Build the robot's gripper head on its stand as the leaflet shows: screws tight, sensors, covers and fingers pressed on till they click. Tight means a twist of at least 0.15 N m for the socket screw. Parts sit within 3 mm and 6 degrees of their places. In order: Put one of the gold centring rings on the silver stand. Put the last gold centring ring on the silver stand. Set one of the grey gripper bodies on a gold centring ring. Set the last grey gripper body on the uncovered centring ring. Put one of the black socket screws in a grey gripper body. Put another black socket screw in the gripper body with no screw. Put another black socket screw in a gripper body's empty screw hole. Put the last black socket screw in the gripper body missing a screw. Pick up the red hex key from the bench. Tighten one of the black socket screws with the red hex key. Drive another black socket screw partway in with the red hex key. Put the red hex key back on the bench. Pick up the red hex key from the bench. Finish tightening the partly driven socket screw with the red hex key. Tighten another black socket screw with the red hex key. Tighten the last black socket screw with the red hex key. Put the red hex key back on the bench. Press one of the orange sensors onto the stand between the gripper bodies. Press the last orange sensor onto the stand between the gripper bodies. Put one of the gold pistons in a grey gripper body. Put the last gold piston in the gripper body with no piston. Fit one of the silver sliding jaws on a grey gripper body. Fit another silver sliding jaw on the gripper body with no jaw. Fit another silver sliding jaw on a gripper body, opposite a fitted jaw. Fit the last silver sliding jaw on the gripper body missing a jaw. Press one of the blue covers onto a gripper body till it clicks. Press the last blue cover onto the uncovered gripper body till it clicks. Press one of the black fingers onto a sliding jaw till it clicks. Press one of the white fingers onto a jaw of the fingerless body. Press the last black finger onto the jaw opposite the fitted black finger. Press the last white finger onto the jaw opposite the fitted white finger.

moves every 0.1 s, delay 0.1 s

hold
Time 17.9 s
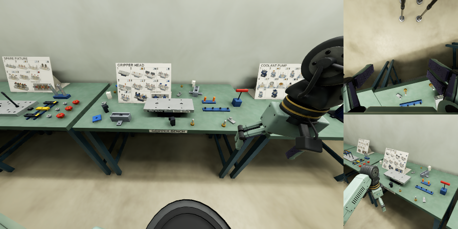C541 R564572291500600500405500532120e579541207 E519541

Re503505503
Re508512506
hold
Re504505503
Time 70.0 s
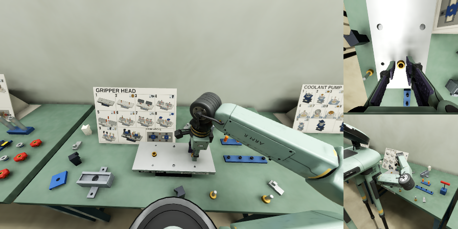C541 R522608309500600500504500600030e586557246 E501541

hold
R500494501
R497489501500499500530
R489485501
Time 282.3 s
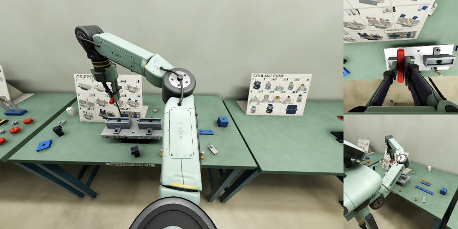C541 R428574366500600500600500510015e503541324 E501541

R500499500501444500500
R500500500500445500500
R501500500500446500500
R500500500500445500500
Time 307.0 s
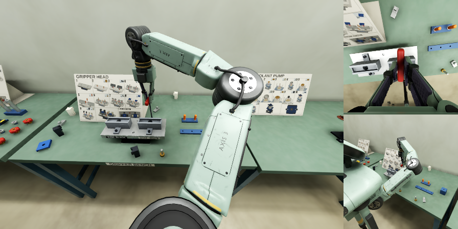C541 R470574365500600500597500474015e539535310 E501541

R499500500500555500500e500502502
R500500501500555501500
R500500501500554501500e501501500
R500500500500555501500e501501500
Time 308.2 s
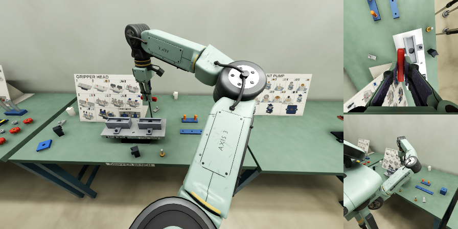C541 R470572365500600500489500401015e538534310 E501541

R499500500500445500500e501519511
R500500499500444500500
R500500500500444500500e500510506
R500500500500445499500
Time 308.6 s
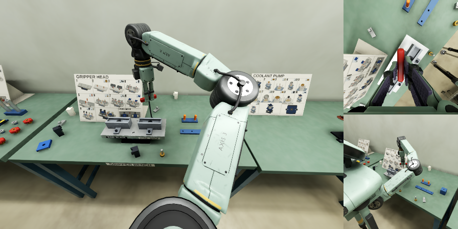C541 R470573365500600500566501424015e539540313 E501541

R500500499500445499500
R500500500500444500500
R500500500500444500500e500506503
R500500500500446500500e500500500
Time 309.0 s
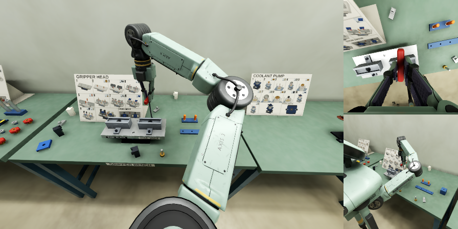C541 R470573365500600500599500487015e538544315 E501541

R500500499500445499500
R501500500500445500500e500499500
R500500500500445500500
R501499500500446500500e500498499
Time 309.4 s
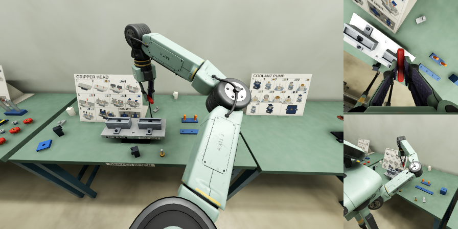C541 R470573365500600500577500564015e538544315 E501541

R500500500500445500500e500497499
R500499500500444500500
R500499500500444500500e500499500
R500500500500444499500
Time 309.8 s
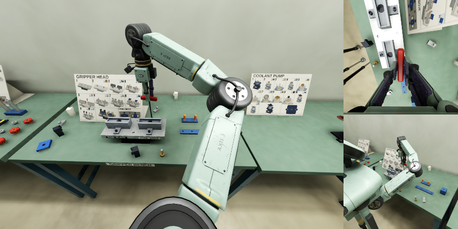C541 R470572365500600500496500600015e538544315 E501541

R501500500500445499500e500497499
R500500500500445500500e500498499
R500499500500445500500
R500500500500445500500e499498500
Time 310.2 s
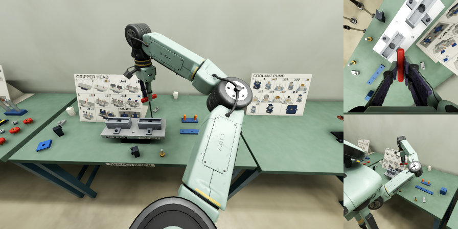C541 R470572365500600500431500572015e538544315 E501541

R500500501499445500500
R500499500500445500500e499501501
R500501500500449500500e500496498
R500502500500468499500
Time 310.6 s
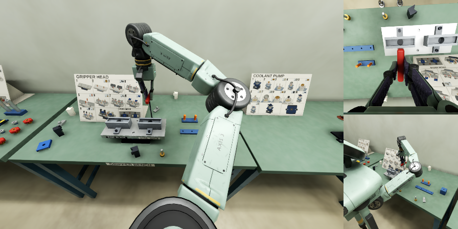C541 R470572365500600500400500499015e538545316 E501541

R500502500500488500500
R500504500
R500505500
hold
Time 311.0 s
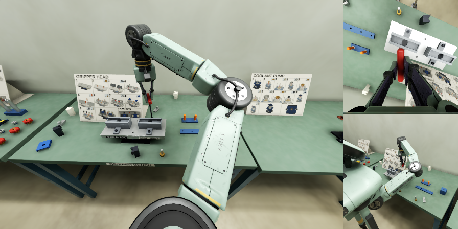C541 R470574365500600500405500470015e539544315 E501541

hold
hold
R500500500500522500500
R500500500500544500500
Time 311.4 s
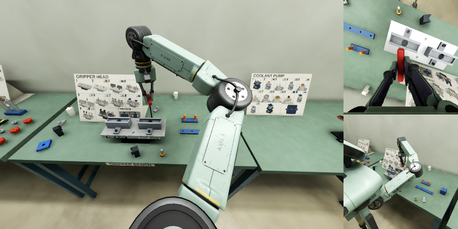C541 R470574365500600500405500470015e539544315 E501541

R500500500500553500500
R500500500500553500500e501483491
R500500500500554500500
R500500499500554500500
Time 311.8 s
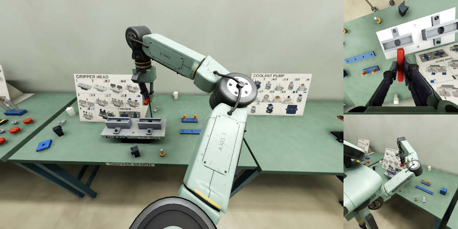C541 R470575365500600500413500549015e539537311 E501541

R500500499500553500500e500497498
R500500499500553500500
R500500500500554500500e500502501
R500500500500554501500
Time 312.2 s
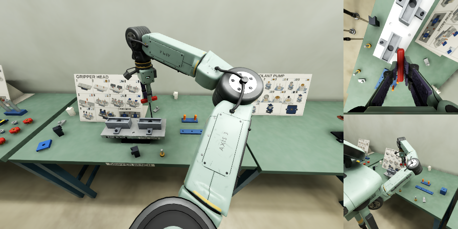C541 R470574365500600500475500597015e539535310 E501541

R500500500500553501500e500503502
R500500500500554501500
R499500500500553500500e499501501
R499500500500553500500e500502501
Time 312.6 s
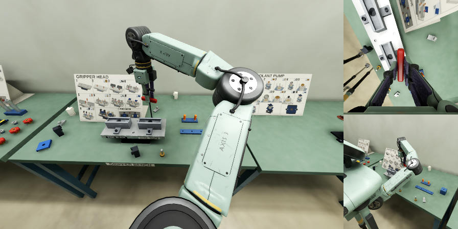C541 R470574365500600500543500590015e539535310 E501541

R499500500500555501500e500503502
R500500500500554501500e501501500
R500500500500553501500e501502501
R499500500500554501500e501501501
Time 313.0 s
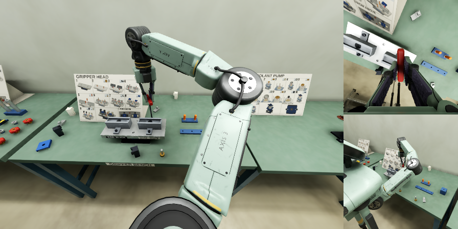C541 R470574365501600500595499532015e539536311 E501541

R499500500500554501500e500498499
R499500500500553501500e500501500
R499500500500555501500
R499500500500553501500e501501501
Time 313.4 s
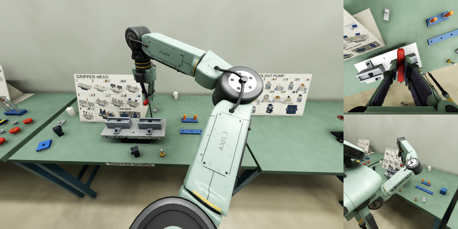C541 R470574365501600500588500453015e539536311 E501541

R500500500500553501500e501501501
R500500501500554501500e501504502
R500500501500554501500e501500500
R500500500500551500500
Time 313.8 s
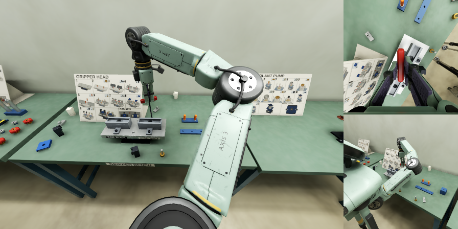C541 R470575365500600500529500404015e539536311 E501541

R500500500501540500500
R500499500501526500500
R500496501500512501500
R500494501500500500500
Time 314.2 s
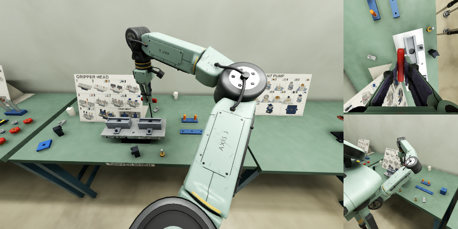C541 R470575365500600500471500404015e538532309 E501541

R499494500501478500500
R500498499501457500500e503515508
R501500500500446500500
R500501500500445500500
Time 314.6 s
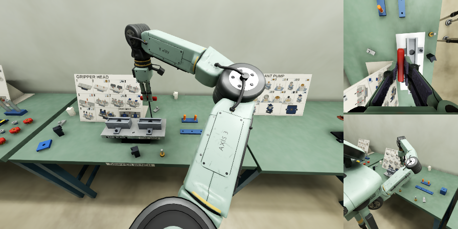C541 R470573365500600501509501400015e539536311 E501541

R499500499500445500500
R499500499500445499500e499508505
R500500500500444499500
R501500500500445500500
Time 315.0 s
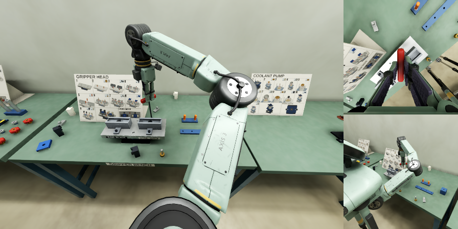C541 R470573365500600500573500432015e539540313 E501541

R500500500500445500500
R500500500500445500500e499506503
R500499500500444500500e499500501
R501499500500445499500e500500500
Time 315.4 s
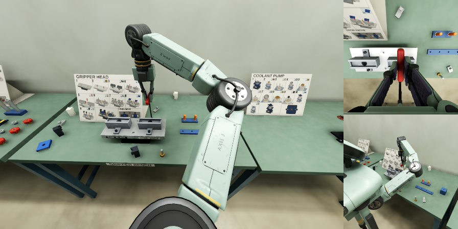C541 R470573365500600500598500518015e538544315 E501541

R500500500500446500500e500497499
R500501499500444500500
R500499500500445500500e500500500
R500499500500445500500e500498499
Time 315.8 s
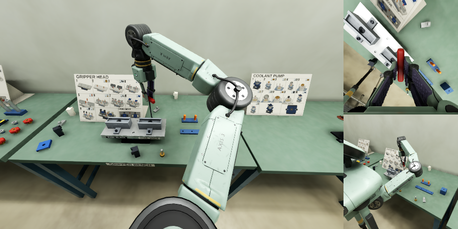C541 R470573365500600500563500578015e539544315 E501541

R500500500500444500500
R500500500500445500500e500500500
R500500500500444499500
R500499500500445499500e500497499
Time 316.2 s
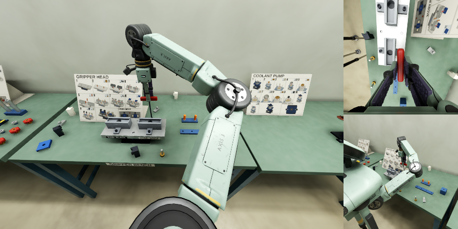C541 R470573365500600500476500597015e538545315 E501541

R500500500500445500500e500498499
R501499501500445500500
R500500500500445500500e500498499
R499500500499445500500
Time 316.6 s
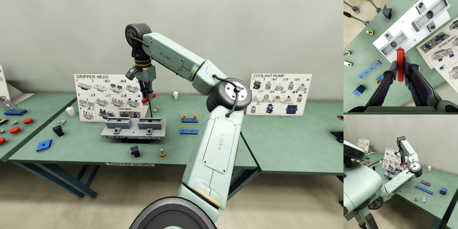C541 R470572365500600501417500556015e538545316 E501541

R500499500500444500500e499501501
R500500500500449500500e501496498
R500502500500468500500
R500503500
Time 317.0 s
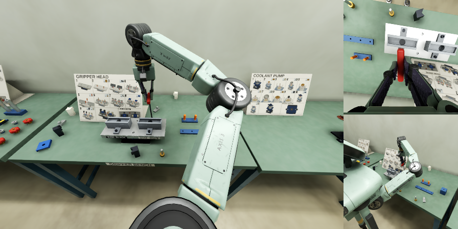C541 R470573365500600500402500481015e538544315 E501541

R500504501
R500505500500500500500
hold
hold
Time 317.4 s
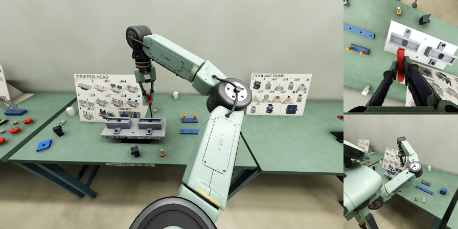C541 R470574365500600500405500470015e539545315 E501541

hold
R500500500500522500500
R500500500500544500500
R500500500500554500500
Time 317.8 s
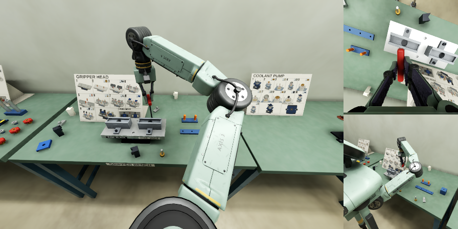C541 R470575365500600500402500481015e539544315 E501541

R500500500500554500500e501483490
R500500500500554500500
R500500500500553500500
R500500499500554500500e501497498
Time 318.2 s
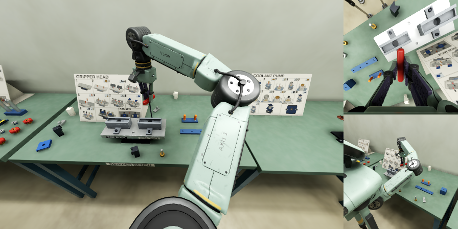C541 R470575365500600500418500558015e539537311 E501541

R500500499500555500500
R500500500500554500500e501502501
R500500500500554501500
R500500500500555500500e500504502
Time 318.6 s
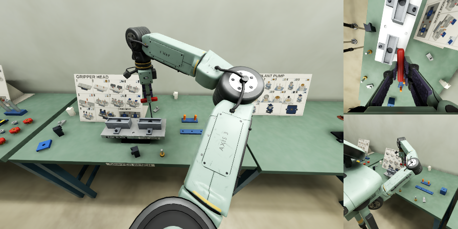C541 R470575365500600500494500600015e539535310 E501541

R500500499500555500500
R499500500500553500500e500501500
R500500500500553501500e500501501
R499500500500554501500e500503502
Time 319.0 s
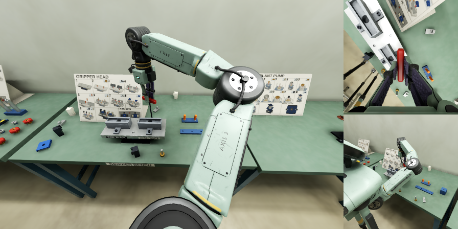C541 R470575365500600500560499580015e539536310 E501541

R499500500500554501500e500501501
R499500500500555500500e500498499
R500500500500554501500e501500500
R500500500500554501500e501501500
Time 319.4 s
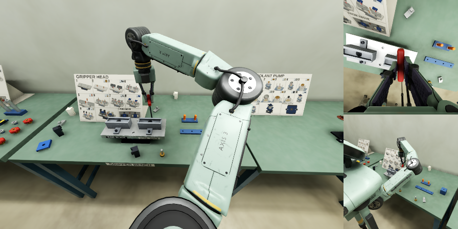C541 R470575365501600500599499513015e539536311 E501541

R499500500500554501500e500502501
R499500500500554500500e500498499
R499500500500554500500e500502501
R500500500500555501500e501500499
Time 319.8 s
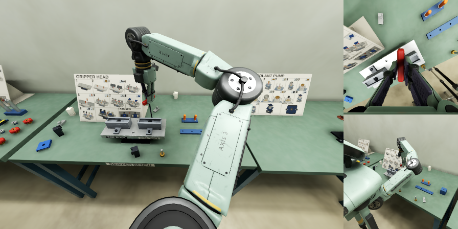C541 R470575365501600500578499438015e538535311 E501541

R500500501500553501500e501503501
R500500501500553501500e501500500
R500500500500550500500
R500500500501539500500
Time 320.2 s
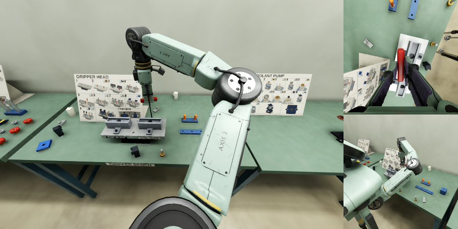C541 R470575365500600499508499400015e538536311 E501541

R500499500501525500500
R500496501500512501500
R500494500500500501500
R499494500501478500500
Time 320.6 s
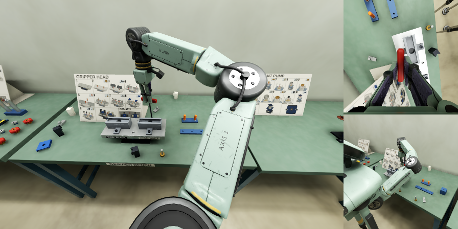C541 R470575365500600499468500405015e538532309 E501541

R500498500501457500500e502514508
R500500500500446500500
R500501500500445500500
R500500499500445499500
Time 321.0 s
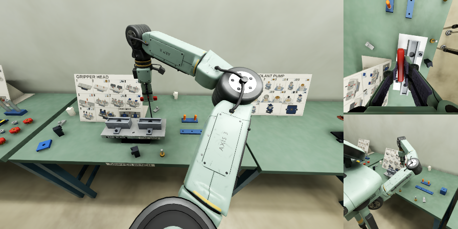C541 R470573365499600500520500402015e539537311 E501541

R500500499500445499500e499509505
R500500500500445500500
R500500500500445500500
R500499500500444500500
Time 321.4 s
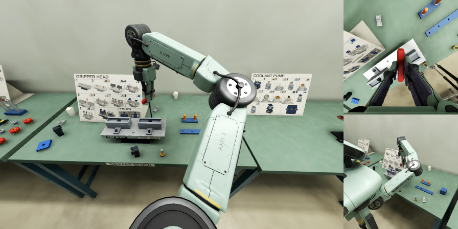C541 R470573365500600500590500456015e539543314 E501541

R500500499500444500500e500503502
R500500500500446500500
R500500500500444500500e499503502
R500500500500444500500e500497499
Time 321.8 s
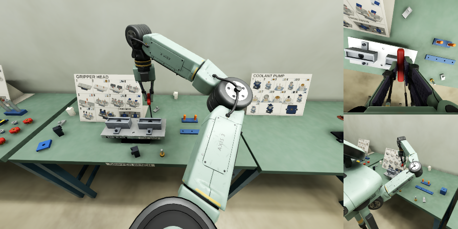C541 R470573365500600500596500526015e539544315 E501541

R500500500500445500500
R500499500500446500500e500500500
R500500500500446500500e500498499
R501499500500444500500e500499499
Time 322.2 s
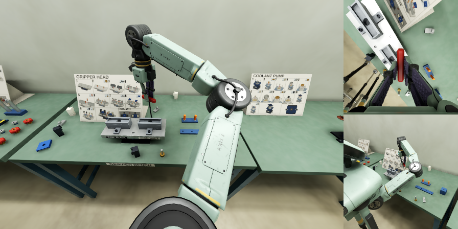C541 R470573365500600500537500593015e538544315 E501541

R501499500500444500500e501498498
R500500500500445500500
R500500500500444500500e500500500
R500500500500445500500e500498499
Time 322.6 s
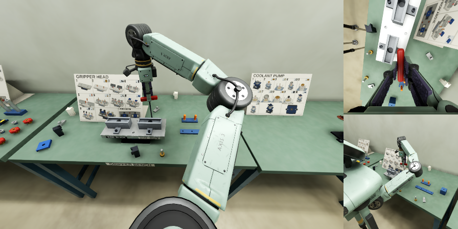C541 R470573365500600500466500594015e538544315 E501541

R500499500500444500500
R500500500500444500500e500499500
R500501501500445500500
R500499500500445500500e500496498
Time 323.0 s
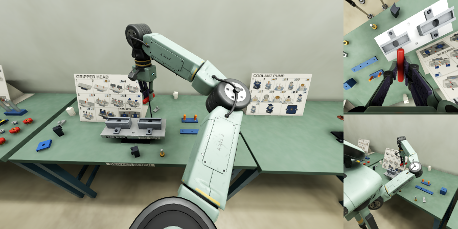C541 R470573365500600500408500539015e538544315 E501541

R500500500500448500500e500495498
R500501500501467500500
R500503500501487500500
R500504500
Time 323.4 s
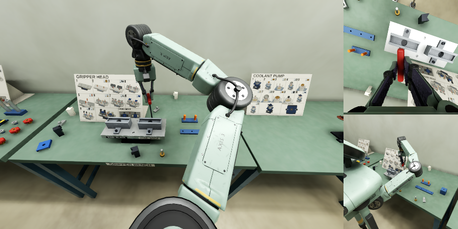C541 R470573365500600500404500472015e539544315 E501541

R500504500
R500503500
hold
hold
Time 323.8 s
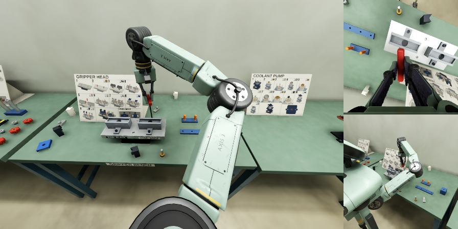C541 R470575365500600500405500470015e539545315 E501541

hold
R500500501500522500500
R500500500500545500500
R500500500501553500500
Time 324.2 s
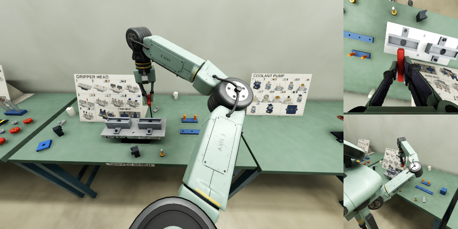C541 R470575365500600500400500492015e539544315 E501541

R500500500501553500500
R500500500500552500500
R500500500500553500500e499483491
R500500500500553500500e500492495
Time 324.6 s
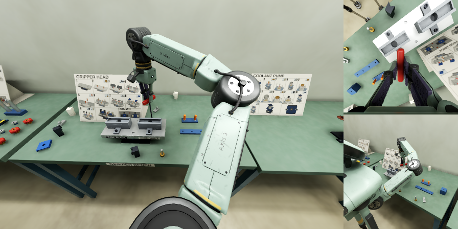C541 R470575365500600500431500573015e539536311 E501541

R500500500500554500500e500497498
R500500500500555500500e500503501
R500500499500553500500
R500500499500553500500e500500500
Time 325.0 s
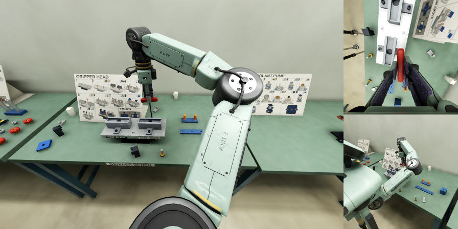C541 R470575365500600500505500600015e539535310 E501541

R500500500500554500500e501501501
R500500500500554500500e500503502
R500500500500553500500e500501501
R499500500500554500500e500498499
